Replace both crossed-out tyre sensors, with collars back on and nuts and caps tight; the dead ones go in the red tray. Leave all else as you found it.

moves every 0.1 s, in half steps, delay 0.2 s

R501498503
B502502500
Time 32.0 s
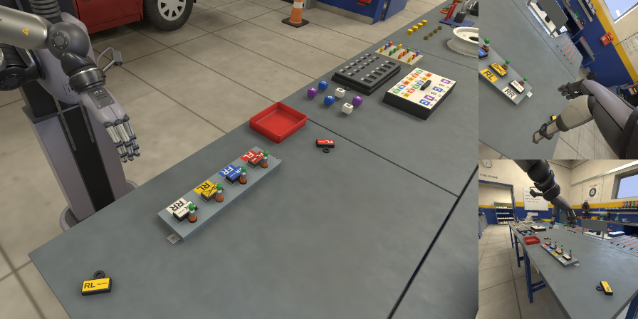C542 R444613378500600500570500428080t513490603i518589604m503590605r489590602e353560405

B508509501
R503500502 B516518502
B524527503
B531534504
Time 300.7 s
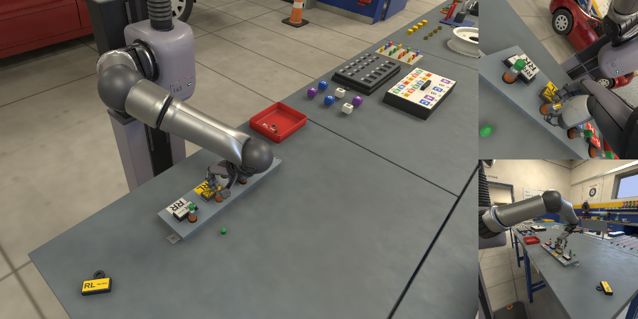C542 R494659388500600500447501585024t512521605i520558605m505557605r492534555e442590389

R499496502500636500500
R501498503500636500500
R499496504500634500500
R501498506501634498500
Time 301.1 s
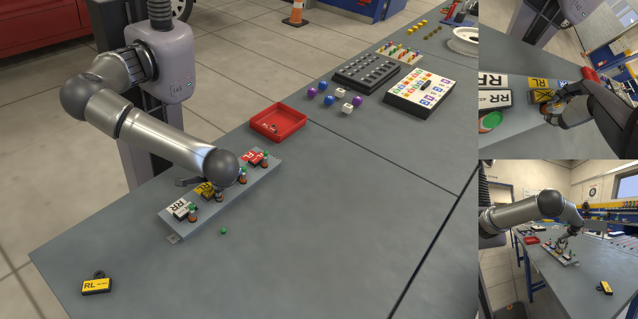C542 R494659387499600499536501593024t512521605i519558605m505557605r492534555e422593386

R502498504501632498500
R504498505501626498500e454432539
R502496504501590498500
R502494501501548498500
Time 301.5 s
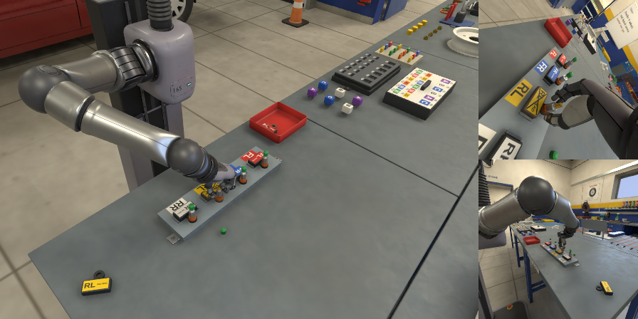C542 R494659387499600499588501548024t512521605i519558605m505557605r492534555e407587390

hold
hold
hold
R501500503t501504500i500497500m500497500
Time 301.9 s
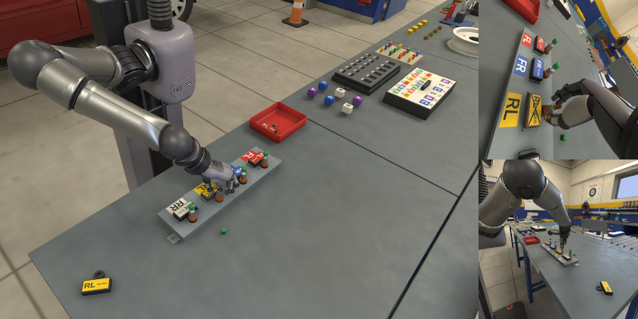C542 R494659388500600500598500519024t512521605i519558605m505557605r492534555e407581393

R501500503500498500500t501505500i500495500m500496500
R501500503500496500500t500505500m500496500
Rt500505500i500495500m500495500
R502498501498496499500t500505500i500495500m500496500
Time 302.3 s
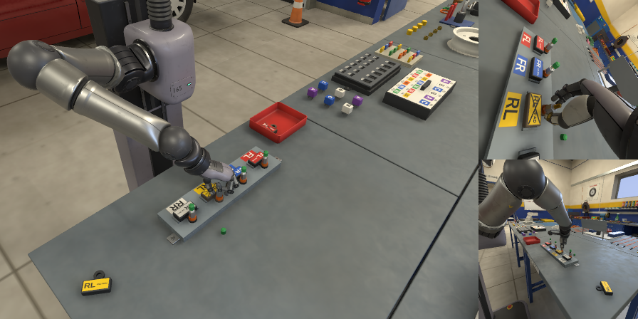C542 R494659388500600500598500520016t513525605i520554605m505554605r492534555e407581393

R502498501498494499500t500505500i500495500m500495500
R502498501500492500500t500500499i500494500m500495500
R501500503500484500500t500503499i500499499m500499499
R501500503500448500500t501508497i500498498m500498498r500500499
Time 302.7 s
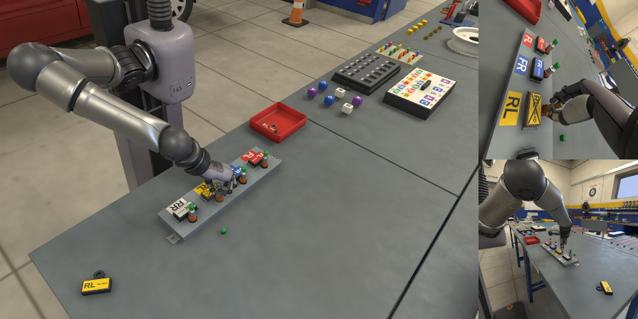C542 R494659388500600500597500523010t513527605i520549606m505550606r492534555e407583393

R502500501499408502500t501514496i499497498m500497498r500500497
R500498500500380500500m500496498
R502498501503368499500i499496499m500495498
R502498504503364499500t499510497i499495499r500500498
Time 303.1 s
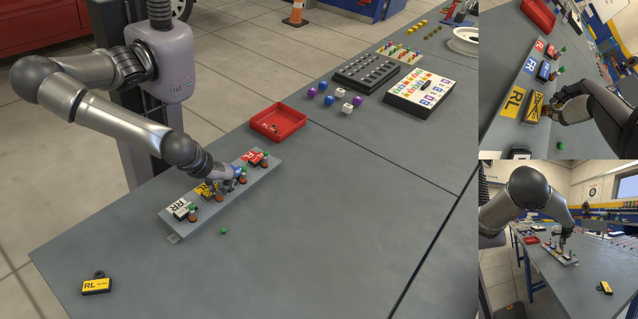C542 R494659387499600499578501563007t514530604i520550605m505550605r492534553e411591388

R502498504501364498500t499509497r500500498
R501498503501364498500r500500498
R501498503500364500500
R501498503500364500500r500500498
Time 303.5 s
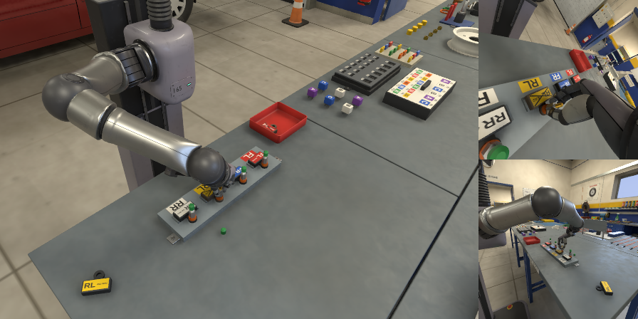C542 R494659388500600500517500599007t514530604i520549605m505550605r492534551e429594386

R501498503499364502500
R499498502499364502500
R499498502497364501500r500501498
R499498502497364501500e542466527
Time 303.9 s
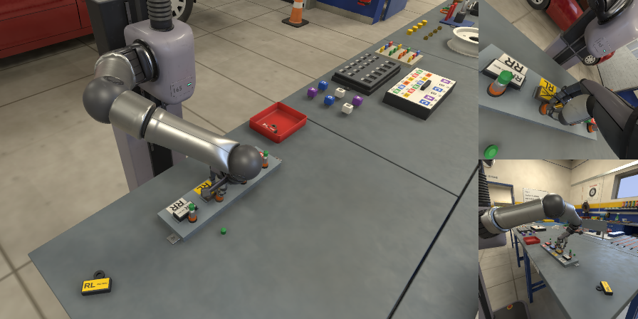C542 R494659388500600501432500573007t514530604i520549605m505550605r492534549e444594389

R499498502499364502500
R499498502499364502500
R499498502500364500500t498506498i500497499m500496498r500501500
R501498503500364500500t498507498
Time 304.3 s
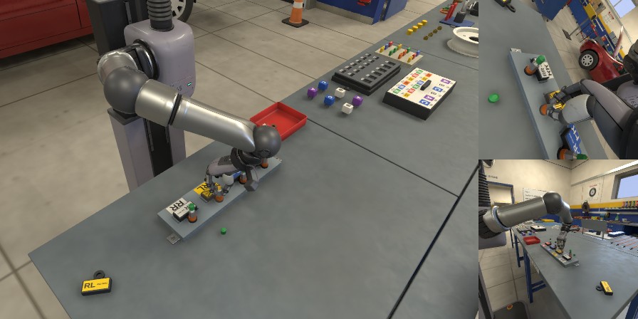C542 R494659388500600500400500499007t514530604i520549605m505550605r492535547e450589392

R501498503500366500500t498509497i499496498m500495498
R501498503500366500500t499510497r500501499
R499498502500366500500
R499498502500364500500
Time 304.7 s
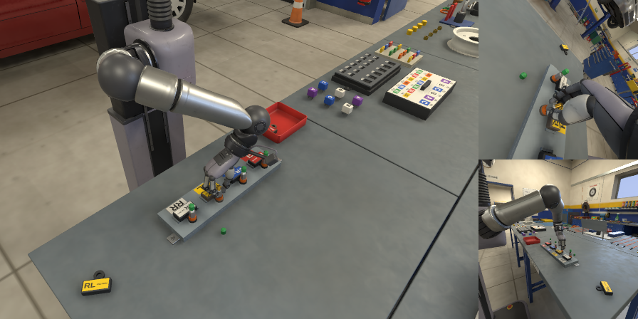C542 R494659388500600500425500434007t513529604i520549605m505550605r492536547e443583393

R501498503500364500500
R501498503500364500500
R501498503500366500500
R501500503500366500500
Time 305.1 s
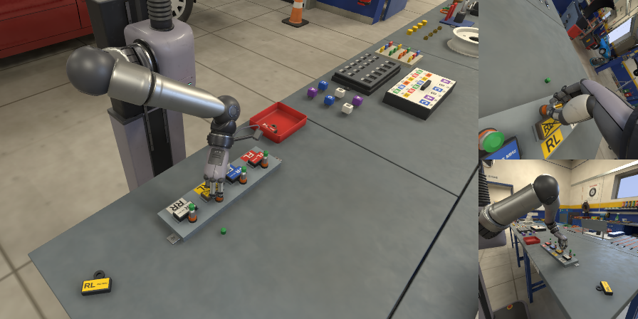C542 R494659388500600501508501400007t513530604i519549605m505550605r492536546e427582390

R501498503498372499500
R501498503497410498500
R503498502497452498500
hold
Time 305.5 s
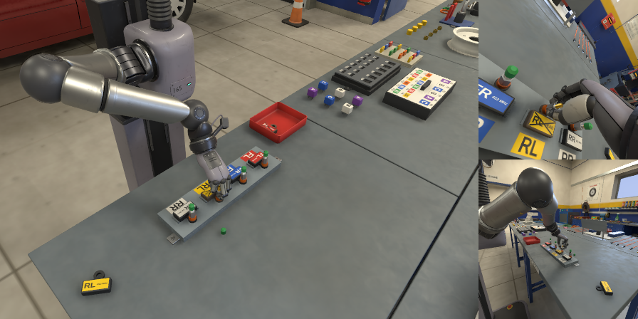C542 R494659388500600500573500432007t513530604i519549605m505551605r492536546e407588390

hold
hold
hold
R500498500500504500500t499507497i500497499m500495498
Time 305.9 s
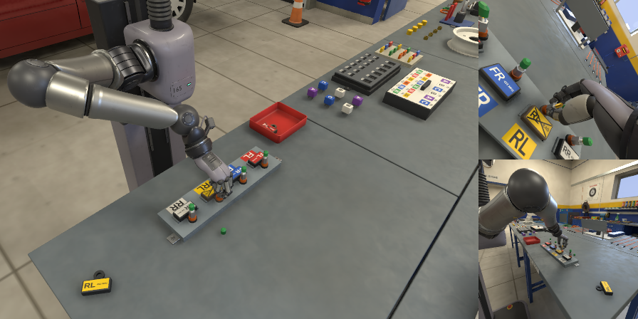C542 R494659388500600500578500437007t513530604i519549605m505551605r492536546e405589390

R499500502502506501500t500502499i500499499m500498499
R501500503500512500500t500499500i500501500m500501500
R501500503500524500500t500498500i500503500m500502500
R502498501499558502500t500497500i500504500m500504500
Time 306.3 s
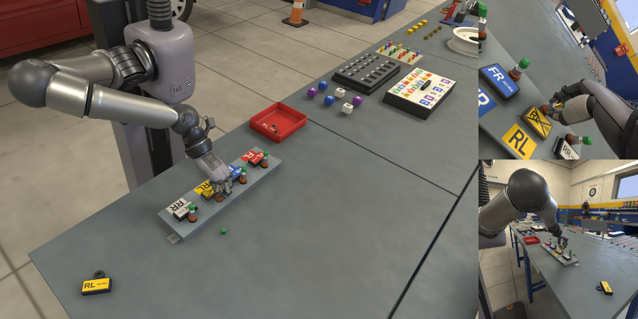C542 R494659388500600500576500436008t513529604i520549604m505551605r492536546e406589390

R502498501501596503500t500496500i500505500m500505500e589466498
R502498501499622502500t500494500i500505500m500505500r500499504
R502500501498632499500i500504501r500497505
R502498501498634499500r500498506
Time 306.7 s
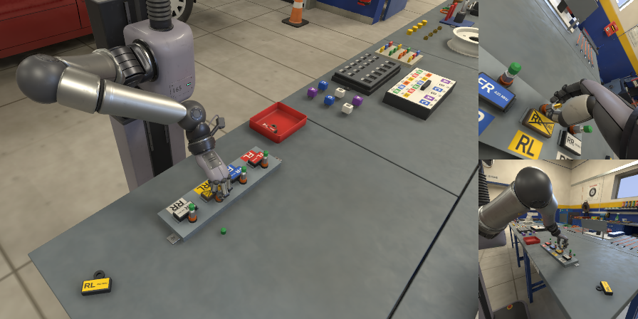C542 R494659388499600501537501407018t513524604i520555605m505556605r492536547e419584390

R502498501497636501500r500499505
R501498503499636502500i500501500r500500504
R502498504499634502500
R501498503498634499500
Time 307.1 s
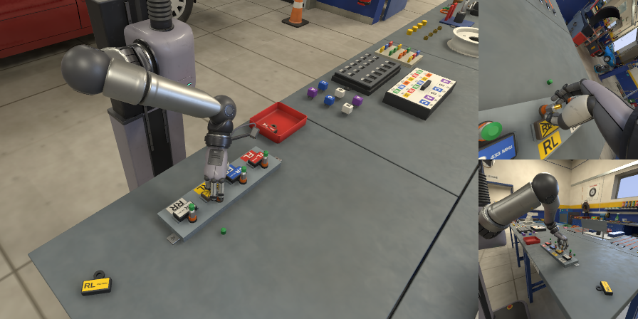C542 R494659387500600501467500406023t513521604i520557605m505558605r492534553e439581392

R499498504497634501500
R499498504500634500500e542518507
R501498503500634500500
R502498501500634500500
